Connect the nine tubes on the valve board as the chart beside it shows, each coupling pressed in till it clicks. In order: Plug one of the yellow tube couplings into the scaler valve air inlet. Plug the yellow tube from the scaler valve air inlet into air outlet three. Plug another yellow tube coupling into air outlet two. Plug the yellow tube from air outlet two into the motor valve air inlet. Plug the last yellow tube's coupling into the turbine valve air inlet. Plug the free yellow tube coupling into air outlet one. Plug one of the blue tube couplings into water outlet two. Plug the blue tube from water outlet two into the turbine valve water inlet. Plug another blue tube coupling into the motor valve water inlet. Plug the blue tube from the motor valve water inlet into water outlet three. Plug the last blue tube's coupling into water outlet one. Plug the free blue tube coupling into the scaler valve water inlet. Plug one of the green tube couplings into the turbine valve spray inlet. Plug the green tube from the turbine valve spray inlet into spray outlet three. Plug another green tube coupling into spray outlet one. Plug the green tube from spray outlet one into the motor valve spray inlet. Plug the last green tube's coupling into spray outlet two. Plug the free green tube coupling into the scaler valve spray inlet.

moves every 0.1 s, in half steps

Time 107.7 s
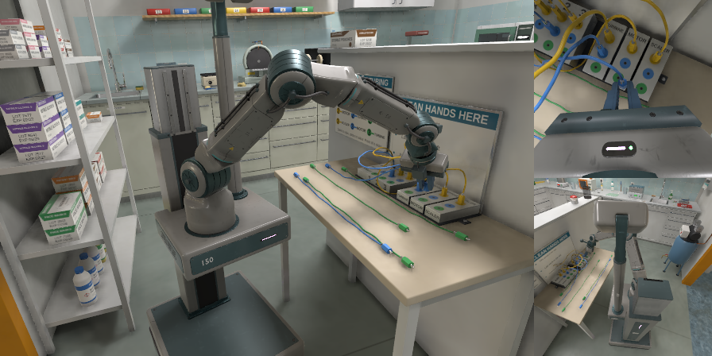C522 R612599470537584539573499432014e511514428

R546514538515514486500
R541514535510510490500
R529510526507506492500
R519508516504504495500
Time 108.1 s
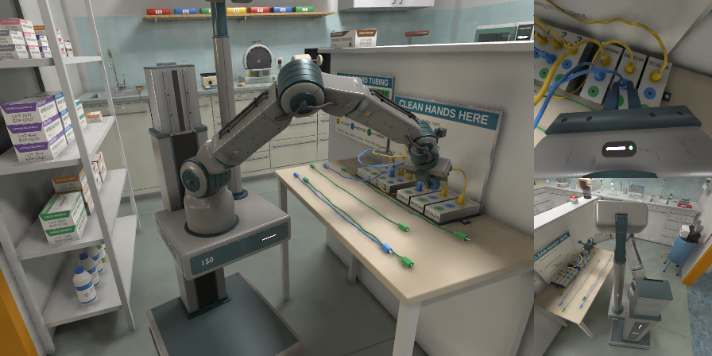C522 R620602477546577543568500426014e516519429

R509502508
R504502502502502499500
R500500500
hold
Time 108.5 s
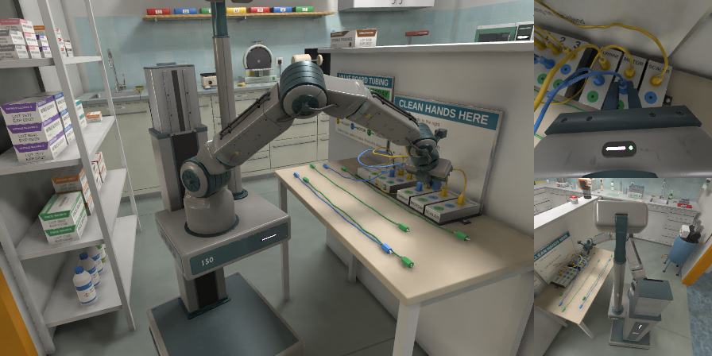C522 R622602479548576543567500425014e517520429

hold
hold
R499510498500500503500
R499520498
